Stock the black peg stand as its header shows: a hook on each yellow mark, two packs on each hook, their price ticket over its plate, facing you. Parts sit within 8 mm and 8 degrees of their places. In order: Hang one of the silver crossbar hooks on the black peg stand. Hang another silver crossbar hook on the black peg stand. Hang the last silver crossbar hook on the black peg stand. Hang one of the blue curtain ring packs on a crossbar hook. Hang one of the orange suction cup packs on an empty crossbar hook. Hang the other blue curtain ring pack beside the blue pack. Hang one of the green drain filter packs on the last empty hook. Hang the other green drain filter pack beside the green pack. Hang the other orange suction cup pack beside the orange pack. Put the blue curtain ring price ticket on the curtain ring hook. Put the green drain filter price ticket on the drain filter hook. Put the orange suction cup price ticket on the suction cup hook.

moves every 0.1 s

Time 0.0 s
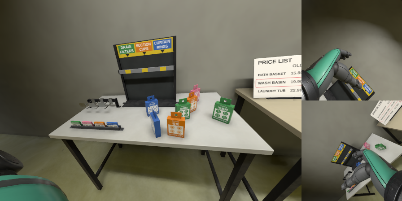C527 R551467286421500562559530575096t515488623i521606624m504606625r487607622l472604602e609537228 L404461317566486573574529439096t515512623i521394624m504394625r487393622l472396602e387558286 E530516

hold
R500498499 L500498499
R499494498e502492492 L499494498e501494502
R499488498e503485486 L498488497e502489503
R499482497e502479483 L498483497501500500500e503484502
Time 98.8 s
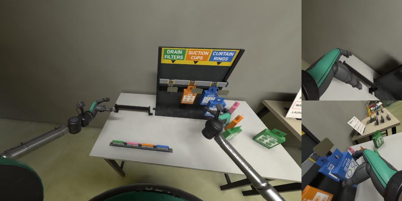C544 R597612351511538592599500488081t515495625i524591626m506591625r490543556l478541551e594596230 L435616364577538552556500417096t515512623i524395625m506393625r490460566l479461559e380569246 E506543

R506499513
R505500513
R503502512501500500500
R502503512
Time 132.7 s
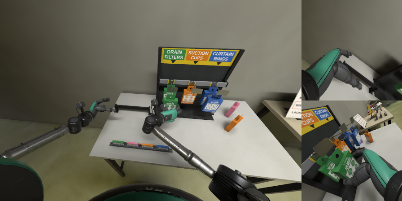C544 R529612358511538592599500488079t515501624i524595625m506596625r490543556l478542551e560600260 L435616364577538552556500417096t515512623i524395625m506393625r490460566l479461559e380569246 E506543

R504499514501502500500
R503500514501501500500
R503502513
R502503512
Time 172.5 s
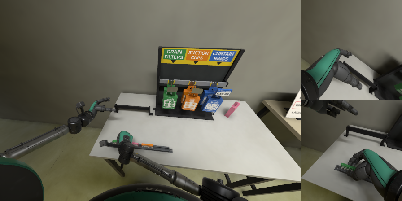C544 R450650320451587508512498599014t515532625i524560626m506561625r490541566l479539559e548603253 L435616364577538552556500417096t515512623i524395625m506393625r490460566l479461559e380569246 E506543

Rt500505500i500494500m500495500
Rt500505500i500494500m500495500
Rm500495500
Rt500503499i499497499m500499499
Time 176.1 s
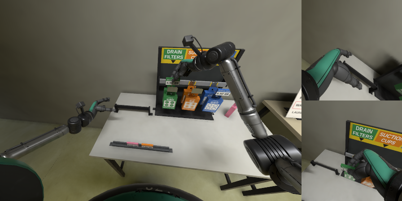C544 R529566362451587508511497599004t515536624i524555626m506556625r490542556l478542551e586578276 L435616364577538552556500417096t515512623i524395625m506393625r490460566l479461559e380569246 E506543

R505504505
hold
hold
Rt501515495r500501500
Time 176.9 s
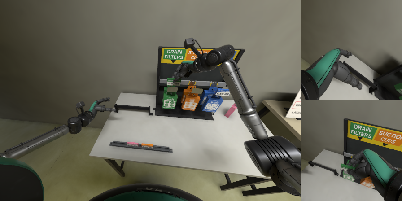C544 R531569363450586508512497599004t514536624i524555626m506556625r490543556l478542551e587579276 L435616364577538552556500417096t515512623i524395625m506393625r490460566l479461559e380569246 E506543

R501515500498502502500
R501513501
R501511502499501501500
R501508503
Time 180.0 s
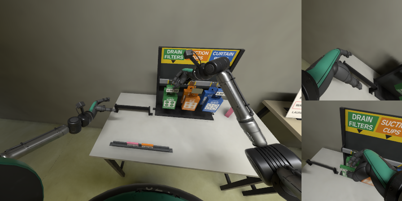C544 R532576363449586508515500599023t515528625i524566626m506565626r490541565l479539558e587582271 L435616364577538552556500417096t515512623i524395625m506393625r490460566l479461559e380569246 E506543

R492485465r500499501l500500502e510501491
R484506458500499499500r500499501
R479528458
R478539462500499500500
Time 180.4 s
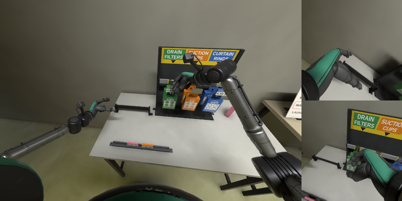C544 R527577348450586508514499599023t515528625i524566626m506565626r490540566l479539560e590586265 L435616364577538552556500417096t515512623i524395625m506393625r490460566l479461559e380569246 E506543

R479544466500499500500
R480546469
R481548471500499499500
R481549472
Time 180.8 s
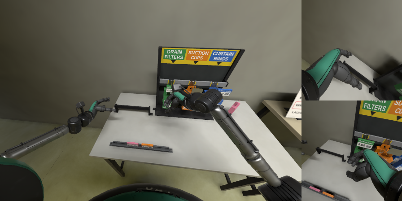C544 R519595336451587508513498599023t515528625i524566626m506565626r490540566l479539560e591594250 L435616364577538552556500417096t515512623i524395625m506393625r490460566l479461559e380569246 E506543

R482550472
R482550473
R483550474
R483551475
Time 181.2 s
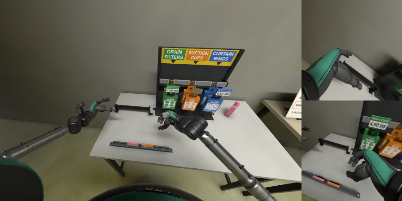C544 R512616325451587508512498599023t515528625i524566626m506565626r490540566l479539560e589599236 L435616364577538552556500417096t515512623i524395625m506393625r490460566l479461559e380569246 E506543

R484551475
R485551476
R486545478e493503479
R488538482500499500500e494502484
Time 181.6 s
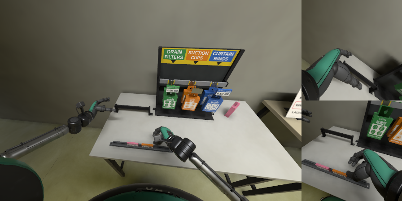C544 R506636315451587507512498599023t515528625i524566626m506565626r490540566l479539560e586601225 L435616364577538552556500417096t515512623i524395625m506393625r490460566l479461559e380569246 E506543

R492527487m501501500e495502489
R496517492
R498507497
R499502499
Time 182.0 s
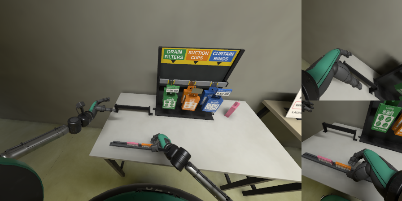C544 R503644312451587507511498599023t515528625i524566626m507566626r490540566l479539560e584602222 L435616364577538552556500417096t515512623i524395625m506393625r490460566l479461559e380569246 E506543

hold
hold
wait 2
R495504503
R488510506501500500500
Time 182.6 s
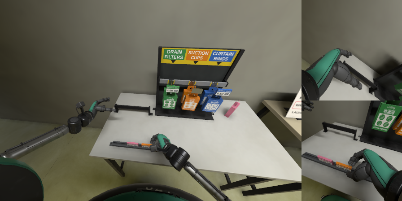C544 R502645312451587507511498599023t515528625i524566626m507566626r490540566l479539560e583602222 L435616364577538552556500417096t515512623i524395625m506393625r490460566l479461559e380569247 E506543

R484514508
R484514508
R489511506
R493507503
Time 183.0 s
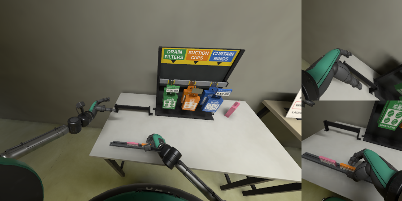C544 R497651315451587507511498599023t515528625i524566626m507566626r490540566l479539560e577604225 L435616364577538552556500417096t515512623i524395625m506393625r490460566l479461559e380569246 E506543

hold
hold
R500500500
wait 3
Rt500506500i500494500m500494500
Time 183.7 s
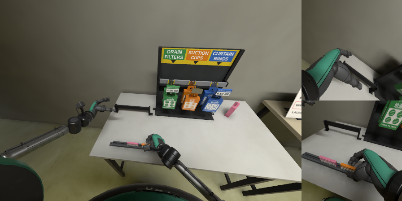C544 R496651315451587508511498599023t515528625i524566626m507566626r490540566l479539560e576605225 L435616364577538552556500417096t515512623i524395625m506393625r490460566l479461559e380569246 E506543

hold
Rt500506500i500493500m500494500
Rt500506500i500493500m500494500
Rt500505500i500494500m500494500
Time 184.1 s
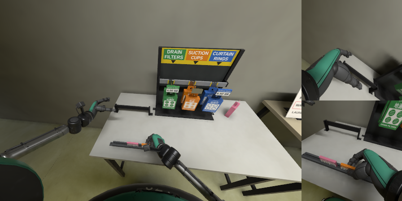C544 R496651315451587508511498599009t515535625i524559626m507559626r490540566l479539560e576605225 L435616364577538552556500417096t515512623i524395625m506393625r490460566l479461559e380569246 E506543

Rt500505500i500493500m500494500
Rt500503499i499497499m499498499
Rt500509497i499495498m499497498r500500499l500500499
Rt501515495i498494497m499495497r500500497l500500497
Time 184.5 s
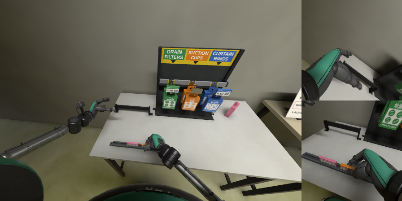C544 R496651315451587508511498599006t515535625i524556626m506556626r490540566l479539560e576605225 L435616364577538552556500417096t515512623i524395625m506393625r490460566l479461559e380569246 E506543

Rt502517494i498492497m500493497l501500497
R500496500r500500497
R500489499501500501500t502516494m499492496r500500497l501501497
R502480500i498491496
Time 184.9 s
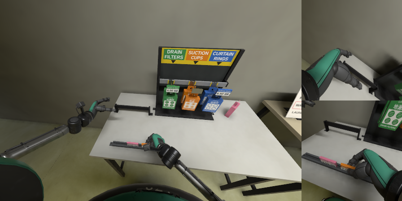C544 R496649315451587508511497599004t515537625i524556626m507556626r490540562l479539556e576605225 L435616364577538552556500417096t515512623i524395625m506393625r490460566l479461559e380569246 E506543

R505474501r500500497
R514468506i498491497r500500497l500500498
R526464511e525490511
R535460516e532486514
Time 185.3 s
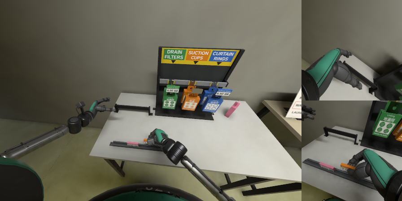C544 R501637317451586509512497599004t515537624i524556626m506556625r491540559l479540553e582603227 L435616364577538552556500417096t515512623i524395625m506393625r490460566l479461559e380569247 E506543

R538459517m500493497r499501498l500501498e532484515
R538458517
R537458518
R536458518r500501499l500501499
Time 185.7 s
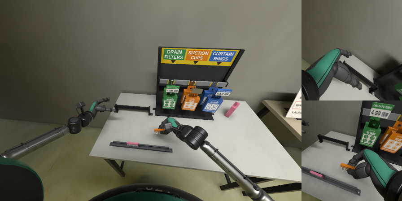C544 R516620324450586509512497599004t515537624i524556626m506556626r490541557l479541552e594596232 L435616364577538552556500417096t515512623i524395625m506393625r490460566l479461559e380569246 E506543

R535458519
R535457520
R534457521t501516495r500502499
R534457521
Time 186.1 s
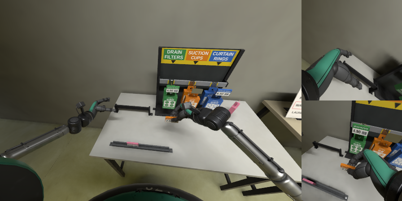C544 R530603332450586509512497599004t515537624i524556626m506556626r490542556l478542551e603589239 L435616364577538552556500417096t515512623i524395625m506393625r490460566l479461559e380569246 E506543

R534457521
R534457521500500499500
R533457522
R533458524
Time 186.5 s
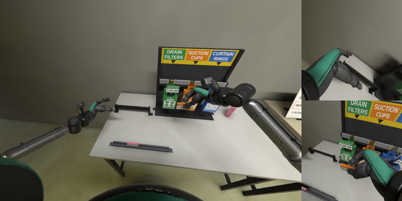C544 R544586340451587509511496599004t514537625i524556626m506556626r490543556l478542551e608581246 L435616364577538552556500417096t515512623i524395625m506393625r490460566l479461559e380569246 E506543

R533459525
R533460527500501500500
R533462528
R530471528
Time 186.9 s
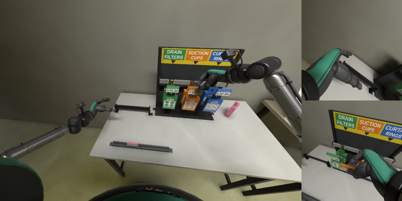C544 R557569351451587509512497599004t514537625i524556626m506556626r490543556l478542551e609574256 L435616364577538552556500417096t515512623i524395625m506393625r490460566l479461559e380569246 E506543

R524486525
R516498519
R508504511
R503504504
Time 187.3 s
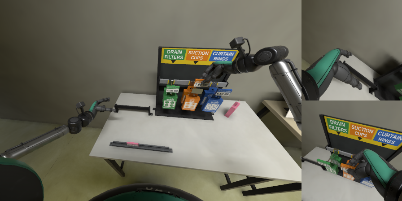C544 R565566358451587509512497599004t514537625i524556626m506556626r490543556l478542551e608571261 L435616364576538552556500417096t515512623i524395625m506393625r490460566l479461559e380569246 E506543

hold
hold
R500500500
hold
hold
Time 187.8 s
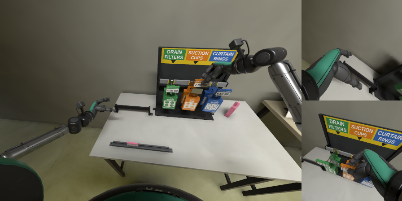C544 R565567359451587509512496599004t514537625i524556626m506556626r490543556l478542551e608571260 L435616364577538552556500417096t515512623i524395625m506393625r490460566l479461559e380569246 E506543

hold
R499505500501501500500
R499510501
R499513502501502501500
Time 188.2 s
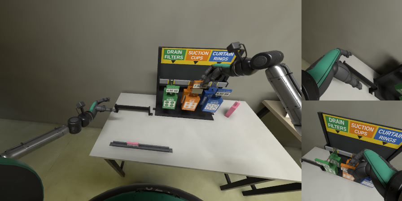C544 R565570359451586510513496599004t514537625i524556626m506556626r490543556l478542551e608572260 L435616364577538552556500417096t515512623i524395625m506393625r490460566l479461559e380569246 E506543

R500513503501502501500
R500512503501502501500
R500508504
R500507503
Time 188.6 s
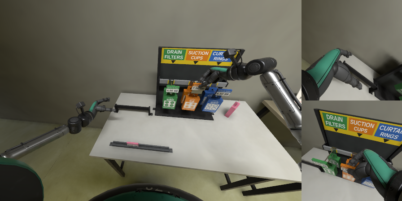C544 R565574361450586512515495599004t514537625i524556626m506556626r490543556l478542551e607574258 L435616364577538552556500417096t515512623i524395625m506393625r490460566l479461559e380569246 E506543

R500507502
R501508501
R501509500
R501510500
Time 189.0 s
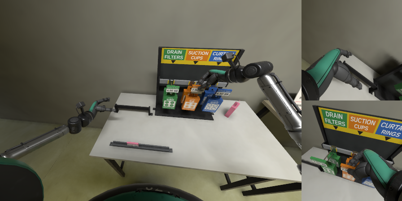C544 R565577361450586512515495599004t514536625i523555626m506556626r490543556l478542551e607575257 L435616364577538552556500417096t515512623i524395625m506393625r490460566l479461559e380569247 E506543

R500511500
R500509500
R500507500
hold
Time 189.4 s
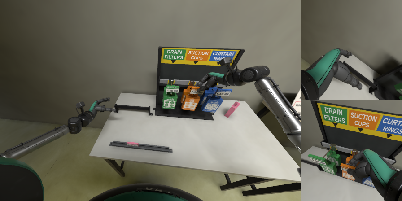C544 R565581361450586512515495599004t514536625i523555626m506556626r490543556l478542551e607577256 L435616364577538552556500417096t515512623i524395625m506393625r490460566l479461559e380569246 E506543

hold
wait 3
Rt501508497i499495498m500496498
Rt500499500i500499500m500499500
Ri500501500m500501500
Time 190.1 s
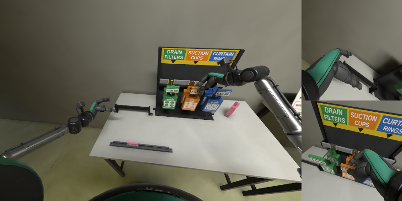C544 R565581361450586512515495599005t515535625i524556626m506556626r490543556l478542551e607577256 L435616364577538552556500417096t515512623i524395625m506393625r490460566l479461559e380569246 E506543

Rt500499500i500502500m500502500
Rt500499500i500503500m500503500
Rt500498500i500503500m500503500
Rt500492500i500509500m500508500r500499504l500499503
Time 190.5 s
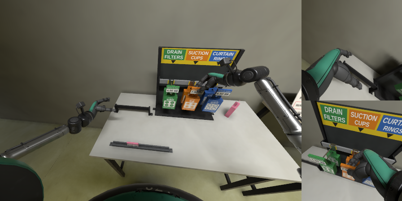C544 R565581361450586512515495599010t514534625i524559626m506559626r490543556l478542551e607577256 L435616364577538552556500417096t515512623i524395625m506393625r490460566l479461559e380569246 E506543

Rt500488499i500513499m500512499
Rt500485499i500514499m500516499r500498507l501498506
Rt500483500i500517500m500517500
Rt501482500i500518500m500518500r500500504l500500503
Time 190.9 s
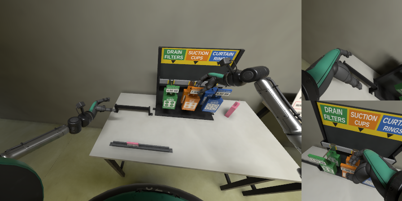C544 R565581361450586512515495599041t514518624i524574625m506575625r490541562l479540556e607577256 L435616364577538552556500417096t515512623i524395625m506393625r490460566l479461559e380569246 E506543

Rt501482500i500519500m500518500r500500502l500500502
Rt500486500i500514500m500514500r500500502l500500502
Rt500492500m500508500l501499502
hold
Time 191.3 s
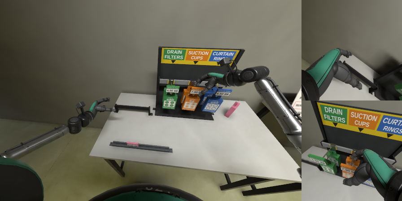C544 R565581361450586512515495599079t515500625i524594626m506594625r490541565l479539559e607577256 L435616364577538552556500417096t515512623i524395625m506393625r490460566l479461559e380569246 E506543

Rr500499501
R501496500
R504489499
R507477496
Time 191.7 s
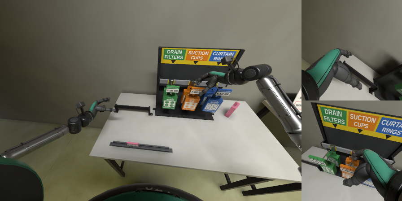C544 R566578360450586512516495599080t515499625i524594626m506594625r490540566l479539559e607576256 L435616364577538552556500417096t515512623i524395625m506393625r490460566l479461559e380569246 E506543

R509464492
R510454488
R510449484
R510448483
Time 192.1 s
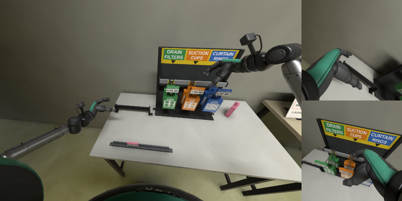C544 R570560355450586513516494599080t515499625i524594626m506594625r490540566l479539559e611570258 L435616364577538552556500417096t515512623i524395625m506393625r490460566l479461559e380569246 E506543

R508447485
R507453487
R506463489
R505475492
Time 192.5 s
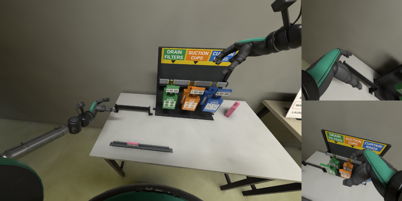C544 R572543350450586513515494599080t515499625i524594626m506594625r490540566l479539559e613563261 L435616364577538552556500417096t515512623i524395625m506393625r490460566l479461559e380569246 E506543

R503485495
R501493497
hold
hold
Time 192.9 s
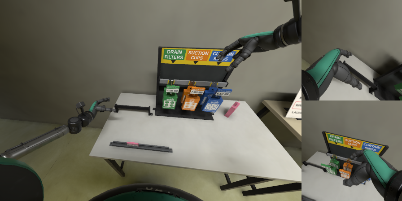C544 R573540349450586512515495599080t515499625i524594626m506594625r490540566l479539559e613561262 L435616364577538552556500417096t515512623i524395625m506393625r490460566l479461559e380569246 E506543

hold
hold
hold
hold
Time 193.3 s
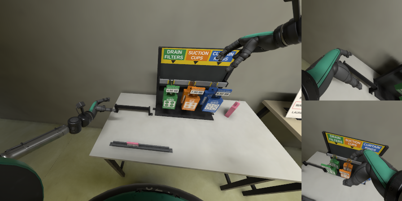C544 R573540349450586512515495599080t515499625i524594626m506594625r490540566l479539559e613561262 L435616364577538552556500417096t515512623i524395625m506393625r490460566l479461559e380569246 E506543

hold
hold
hold
hold
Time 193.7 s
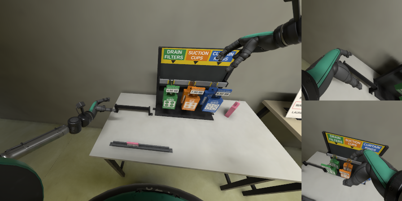C544 R573540349450586512515495599080t515499625i524594626m506594625r490540566l479539559e613561262 L435616364577538552556500417096t515512623i524395625m506393625r490460566l479461559e380569246 E506543

done
